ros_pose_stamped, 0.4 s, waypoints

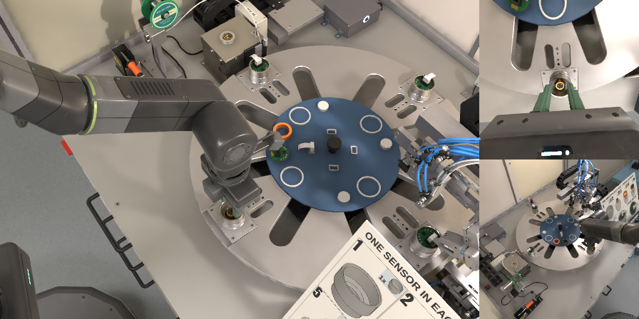R 586 8 58, 0 0 -100, 25 -97 0, 30. Base. Camera 479 -371 877, 16 48 -86, 93 -36 -3
pose: {position: {x: 0.5856, y: 0.0077, z: 0.0583}, orientation: {x: 0.992, y: 0.125, z: 0.000, w: 0.001}}
gripper: {position: 0.0295}
base: {forward: 0.0000, left: 0.0000, turn_left: 0.000}

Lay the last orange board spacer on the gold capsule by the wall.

pose: {position: {x: 0.7007, y: 0.1053, z: 0.0760}, orientation: {x: 0.992, y: 0.125, z: -0.001, w: 0.001}}
gripper: {position: 0.0535}
base: {forward: 0.0001, left: -0.0001, turn_left: 0.000}
